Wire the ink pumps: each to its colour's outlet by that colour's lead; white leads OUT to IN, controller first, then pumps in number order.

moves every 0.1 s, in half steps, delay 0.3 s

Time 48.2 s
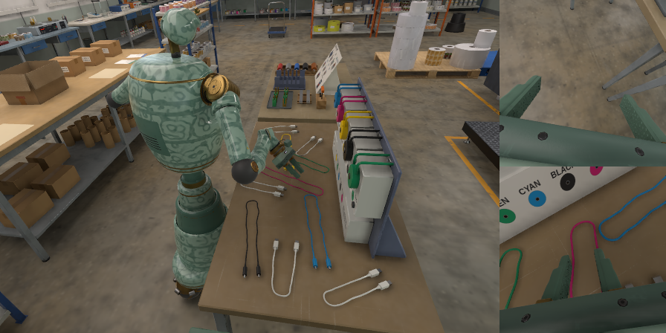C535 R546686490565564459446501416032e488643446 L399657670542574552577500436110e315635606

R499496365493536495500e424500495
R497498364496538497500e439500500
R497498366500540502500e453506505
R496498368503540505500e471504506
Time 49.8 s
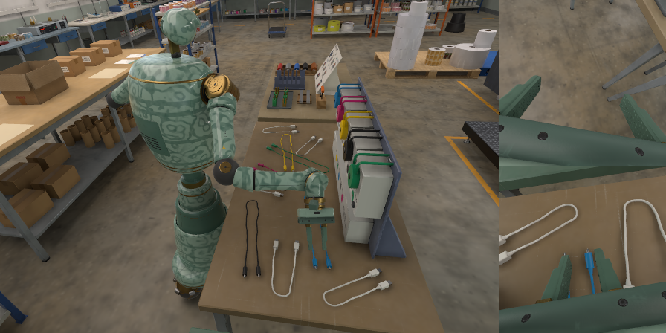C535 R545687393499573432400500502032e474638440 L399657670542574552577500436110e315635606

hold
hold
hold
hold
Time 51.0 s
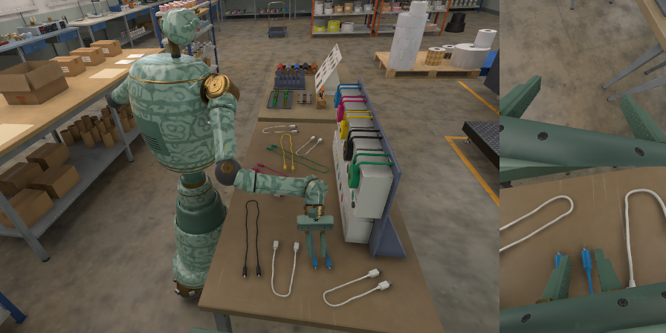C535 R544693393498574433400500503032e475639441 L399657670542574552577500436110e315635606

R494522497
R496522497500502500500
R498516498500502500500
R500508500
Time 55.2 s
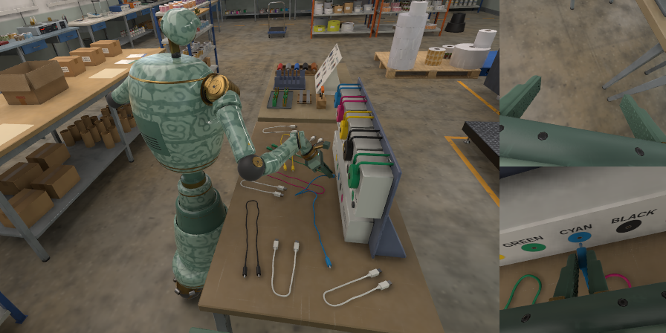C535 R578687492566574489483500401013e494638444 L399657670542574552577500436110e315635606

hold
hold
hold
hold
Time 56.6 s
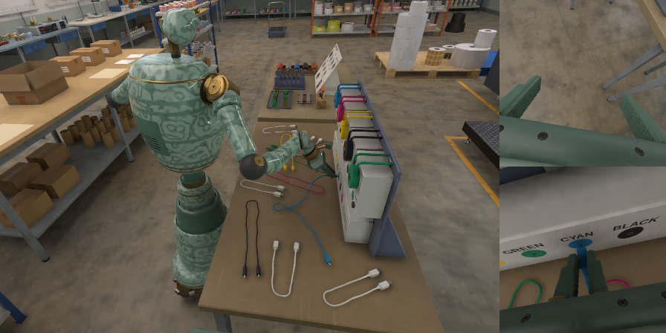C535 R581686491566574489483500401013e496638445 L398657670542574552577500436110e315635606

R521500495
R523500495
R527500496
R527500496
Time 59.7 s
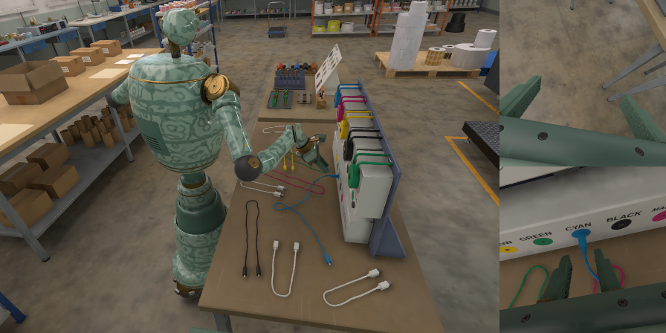C535 R571678493566575489484500401032e490638442 L399657670542574552577500436110e315635606

R506506616500440500500e574472508
R505508620500436500500e583464512
R497506619500434502500
R490504616500434502500
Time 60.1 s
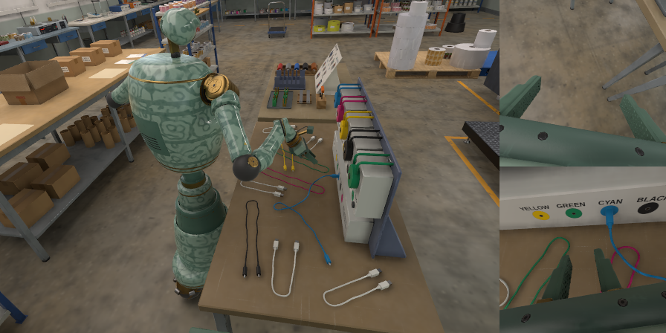C535 R563676508567574505507500400032e492636442 L398657670542574552577500436110e315635606

R480506612502434500500
R473506605502436500500
R466506600502434502500
R461506593500434502500
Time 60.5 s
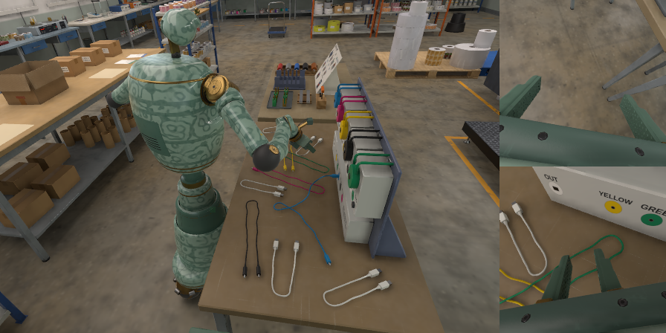C535 R562677533558575533551499414032e509629446 L399657670542574552577500436110e315635606

R458506583500436500500
R453504574502436500500
R448504565502436502500
R446504557500436502500
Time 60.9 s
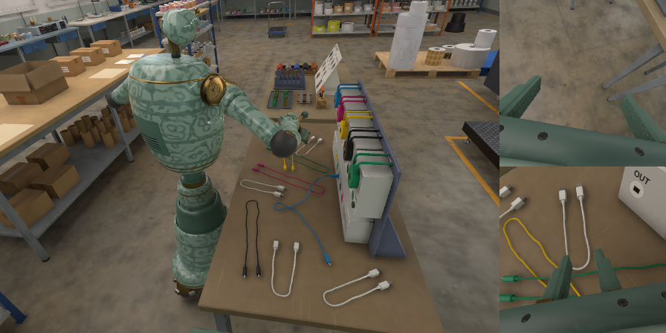C535 R555679554536575555584499446032e524621454 L399657670542574552577500436110e315635606

R442506550500434502500
R444506543502434502500
R443506532502436502500
R444506524500436500500
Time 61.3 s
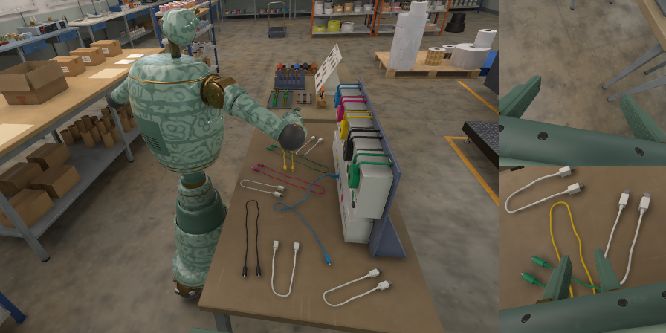C535 R544680568508575566599500488032e530621462 L399657670542574552577500436110e315635606

R445506515500434500500
R451506505500436502500
R460516500500446502500
R470530498500456502500
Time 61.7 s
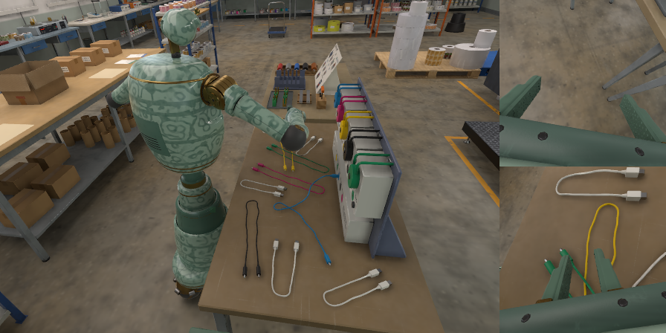C535 R532681575478575563594500534032e533627470 L399657670542574552577500436110e315635606

R480546495500472500500
R492552497500488500500
R496542497
R500524500
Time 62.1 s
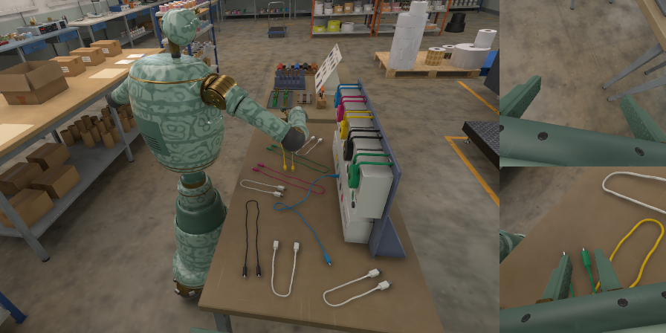C535 R523685576454574549573500568032e533633479 L399657670542574552577500436110e315635606

hold
hold
hold
hold
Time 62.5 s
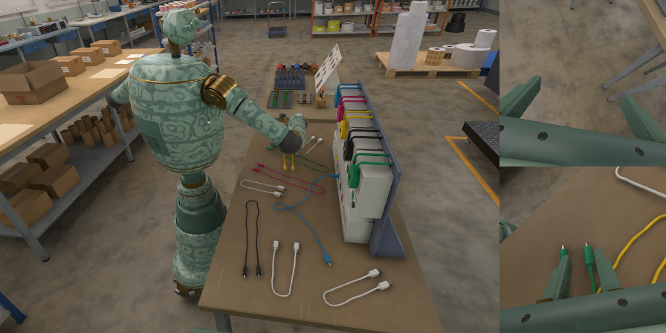C535 R522693576452574546569500572032e531637481 L399657670542574552577500436110e315635606

R499500504
R499502510
R496508514500502500500
R498512516
R498516512
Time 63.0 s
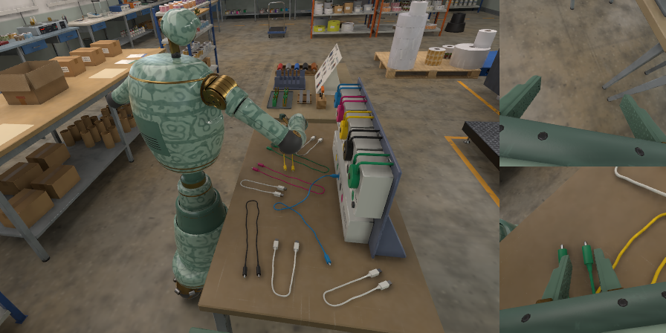C535 R522694576452574546570500572032e531638482 L399657670542574552577500436110e315635606

R499518504
R500516500
R500510500
hold
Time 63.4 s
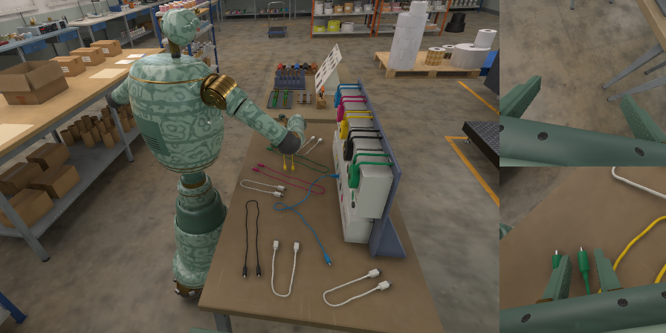C535 R522696579452574547570500571032e530640484 L399657670542574552577500436110e315635606

hold
R500498498500500500468
hold
hold
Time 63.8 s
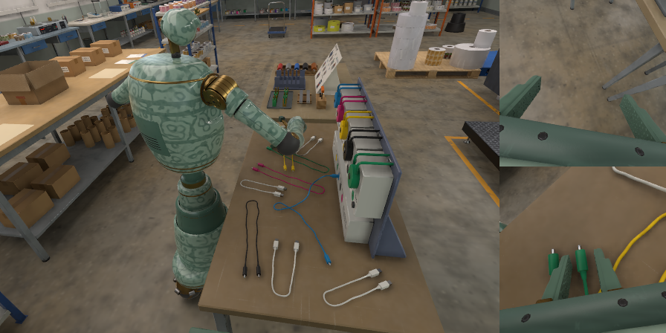C535 R522699579452574547570500571032e530641485 L399657670542574552577500436110e315635606

hold
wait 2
R500500500500500500519
R500498500
hold
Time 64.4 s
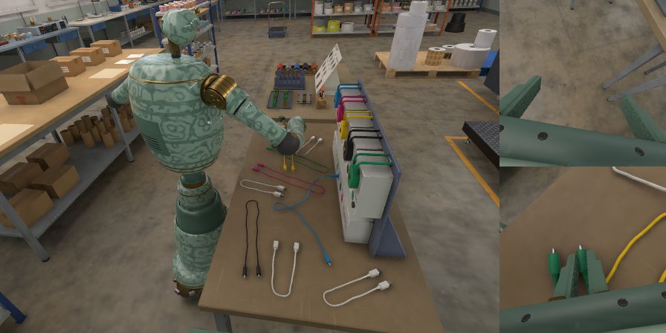C535 R522698579452574547570500571013e530641485 L399657670542574552577500436110e315635606

hold
hold
hold
R498498500
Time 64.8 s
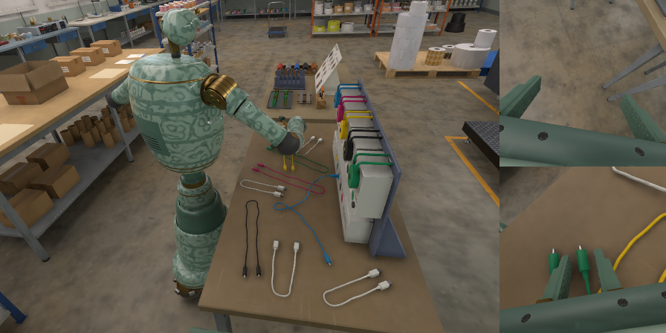C535 R522698579452574547570500571032e530641485 L399657670542574552577500436110e315635606

R498494500
R500486500
R500476500
R500474500
R500480500
R498488500
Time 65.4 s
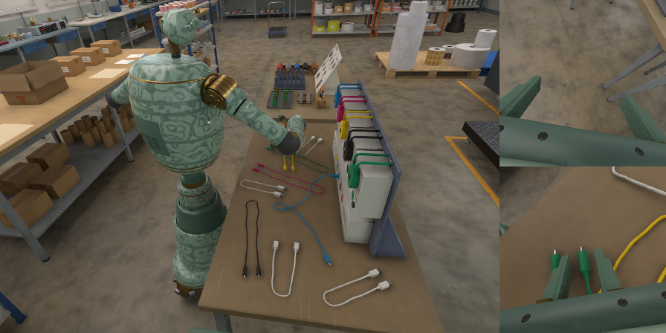C535 R522696579452574547570500571032e530640484 L399657670542574552577500436110e315635606

hold
R500500500
hold
hold
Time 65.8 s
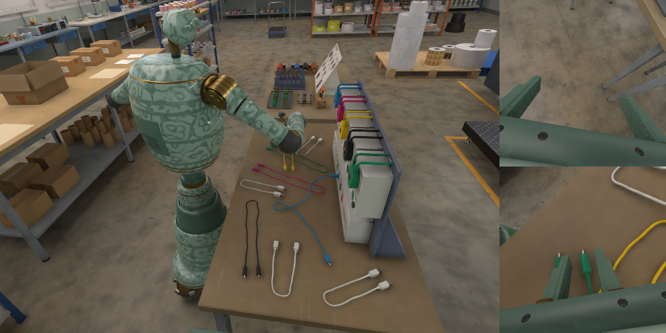C535 R522693579452574547570500571032e531638484 L399657670542574552577500436110e315635606

R500502500
R500506500
R500512500500498498500
R502518500
R502520500500498500500
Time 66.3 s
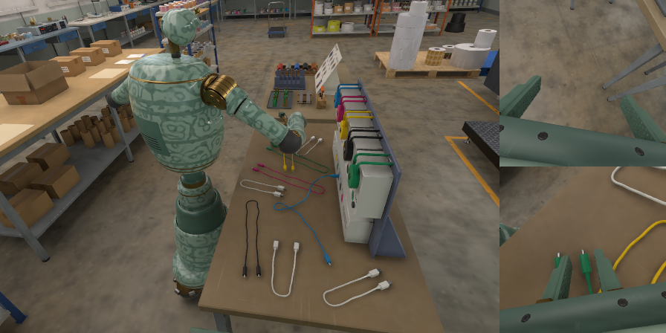C535 R522693579452574547570500571032e531639484 L399657670542574552577500436110e315635606

R500518500500498500500
R500512500
R500508500
hold
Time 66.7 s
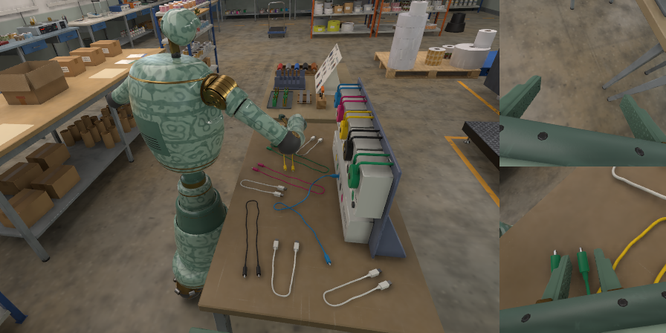C535 R522697579452575546569500572032e530640485 L399657670542574552577500436110e315635606

hold
R500498500500500500468
hold
hold
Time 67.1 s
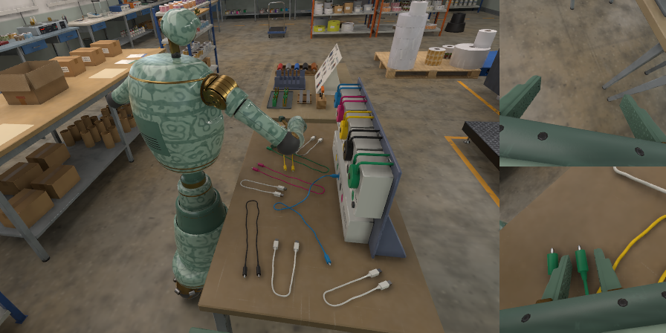C535 R522699579452575546569500573032e530641486 L399657670542574552577500436110e315635606

hold
hold
hold
R500494498
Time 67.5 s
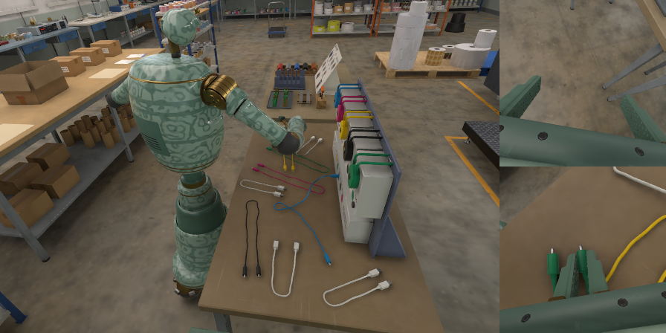C535 R522698579452575546569500573013e530641486 L399657670542574552577500436110e315635606

R500486498
R500466500
R502448500500502500500
R508444497500514500500
R517454494502528500500
R530472488502544500500
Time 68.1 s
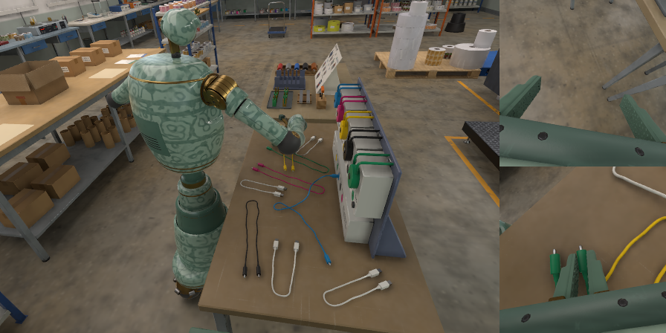C535 R522695579452575546569499572013e531640485 L399657670542574552577500436110e315635606

R541486482500558500500
R548494476500564500500e490468442
R551496471502566500500e487468446
R553496465502566498500
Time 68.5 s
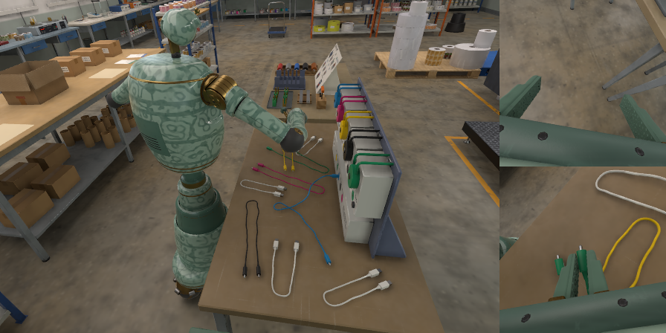C535 R526686578462575554581499558013e533633478 L399657670542574552577500436110e315635606

R552494461500566498500
R553494457500566500500
R553494451502566500500e477490460
R552496445500566498500e467506461
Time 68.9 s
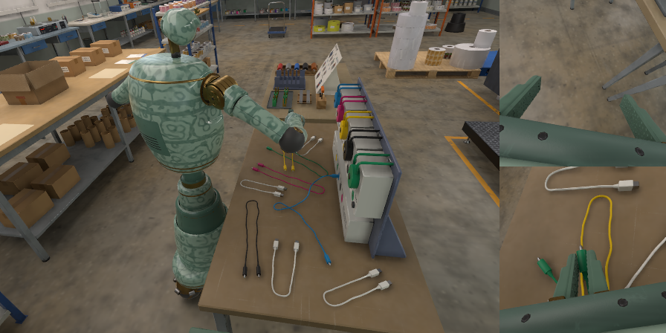C535 R536685572490574566599500515013e531626466 L399657670542574552577500436110e315635606

R549496440500566498500e458522466
R550496434500566498500e452532467
R548498428500568498500e445544472
R545496422498568500500e441550478
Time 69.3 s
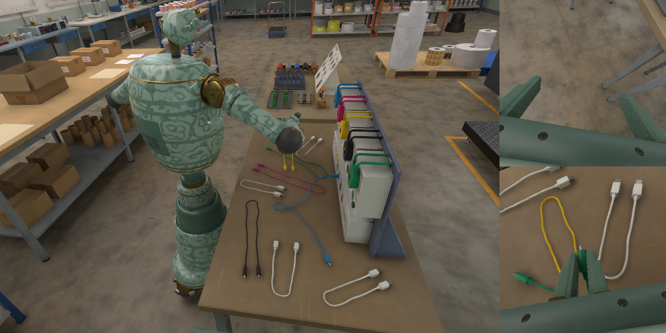C535 R547684562521574564595500469013e527623458 L399657670542574552577500436110e315635606

R540496419498568500500e438552483
R534498414498568500500e441552492
R528496413498568498500e442552498
R523498410498568498500e443554504
